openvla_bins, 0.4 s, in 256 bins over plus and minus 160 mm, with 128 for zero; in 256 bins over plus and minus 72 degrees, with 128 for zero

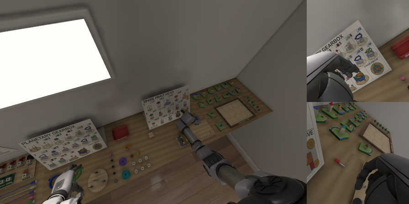R 334 171 959, 0 53 85, 94 -29 18, 5, tips 15 32 109, 22 61 110, 5 44 74, -11 40 66, -27 37 59. L -380 395 568, 0 53 85, 47 75 -47, 96, tips 15 12 123, 26 -105 124, 5 -106 125, -16 -106 122, -40 -102 103. Base. Head -28 58. Camera 961, 0 -53 -85

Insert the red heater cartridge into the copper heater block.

128 128 128 128 128 128 14 128 128 128 128 128 128 128 128 128 128 128 128 128 128 128 128 128 128 128 128 128 255 128 128 128 128 128 128 128 128 128 128 128 128 128 128 128 139 101 128 128 128
